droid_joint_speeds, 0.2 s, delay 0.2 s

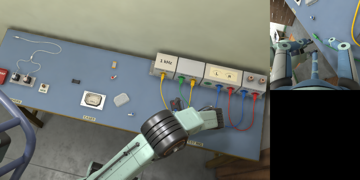R joints 38 38 98 -149 -78 -162, 340 -151 74, -17 69 -71, 17 -69 -71, 51, tips 0 -33 146, 29 17 146, -29 17 147. Torso joints 234. Base. Camera 35 -135 1323, 31 11 -94, 34 -94 1

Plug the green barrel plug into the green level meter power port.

[-0.01, -0.03, 0.39, 0.28, 0.38, -0.12, 0.71, 0.000, 0.003, 0.005, 0.000, 0.000, 0.000, 0.000, 0.000, 0.000, 0.000, 0.000, 0.000, 0.00]
